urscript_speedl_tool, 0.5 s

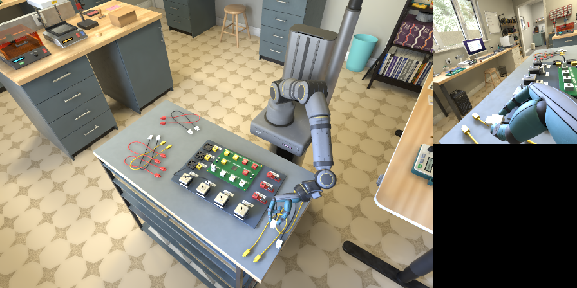R 155 825 408, -39 53 -76, -89 2 47, 6, tips 13 26 104, 13 53 105, 6 38 54. Base. Camera 1758, -4 73 68, 100 5 0

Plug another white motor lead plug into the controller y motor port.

speedl(in_tool([0.128, -0.025, -0.176, 0.33, 0.00, -0.03]), a=5)
rq_move(255)
set_thumb([0.003, 0.015, -0.006])
set_index([0.003, -0.015, -0.008])
set_middle([0.000, 0.000, 0.000])
set_base([0.000, 0.000, 0.000])
